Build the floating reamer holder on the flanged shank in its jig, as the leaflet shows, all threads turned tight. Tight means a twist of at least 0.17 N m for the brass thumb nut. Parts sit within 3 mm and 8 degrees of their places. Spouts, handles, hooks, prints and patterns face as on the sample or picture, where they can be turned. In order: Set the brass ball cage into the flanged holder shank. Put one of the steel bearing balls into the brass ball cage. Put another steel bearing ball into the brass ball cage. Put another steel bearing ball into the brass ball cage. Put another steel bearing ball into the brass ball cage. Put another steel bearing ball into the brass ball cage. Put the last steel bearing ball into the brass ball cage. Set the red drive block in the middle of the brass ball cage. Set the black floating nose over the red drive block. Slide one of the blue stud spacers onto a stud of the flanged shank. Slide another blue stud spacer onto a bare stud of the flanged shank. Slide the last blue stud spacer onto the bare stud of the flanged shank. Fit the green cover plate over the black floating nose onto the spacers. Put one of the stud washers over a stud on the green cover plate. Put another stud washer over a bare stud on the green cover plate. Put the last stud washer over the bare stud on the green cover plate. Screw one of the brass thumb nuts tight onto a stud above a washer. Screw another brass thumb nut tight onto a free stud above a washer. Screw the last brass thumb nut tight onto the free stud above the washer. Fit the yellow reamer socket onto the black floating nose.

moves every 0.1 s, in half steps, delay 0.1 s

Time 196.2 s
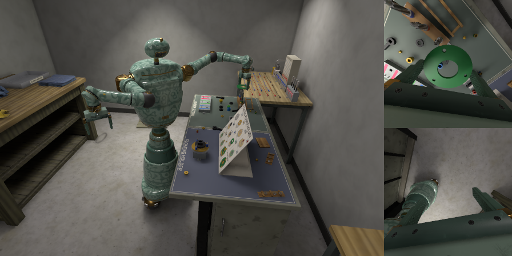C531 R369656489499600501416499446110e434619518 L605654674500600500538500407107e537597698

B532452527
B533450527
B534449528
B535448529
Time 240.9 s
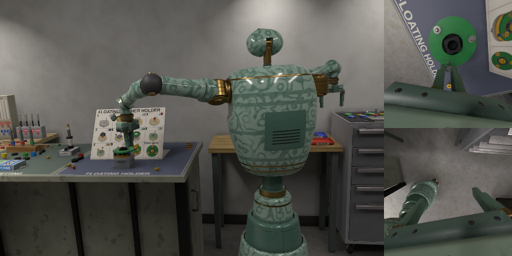C511 R695572715501600499599499513110e624535717 L415597647500600500564500577015e456518592

L493512505
L499514502
L501512498
L501510498
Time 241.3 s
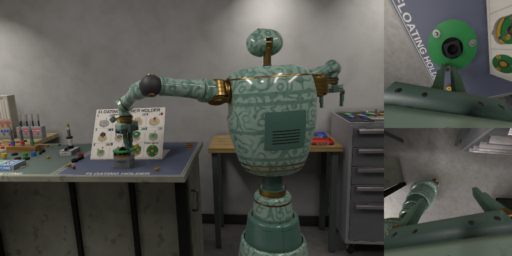C511 R695572715501600499599499513110e624535717 L414599648500600500564500577015e455519594

L500510500
L500510500
L500506500
hold
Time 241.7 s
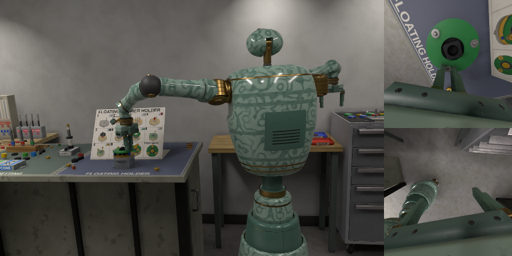C511 R695572715501600499599499513110e624535717 L414601648500600500564500577015e454519594

hold
L501502498500500500510
L501502498500500500507
hold
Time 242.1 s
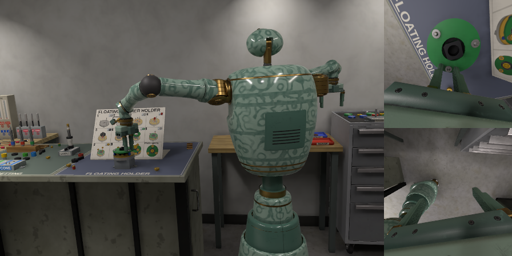C511 R695572715501600499599499513110e624535717 L414601648500600500564500577024e454519594

hold
L500498500
L500490500
L502476501
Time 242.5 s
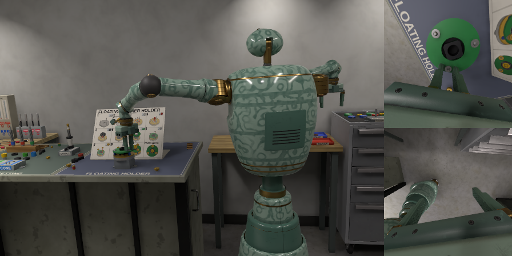C511 R695572715501600499599499513110e624535717 L414601648500600500564500577022e455519594

L505460499500496500500
L509452496500490500500
L519470490500480500500
L529494486500470500500e513488482
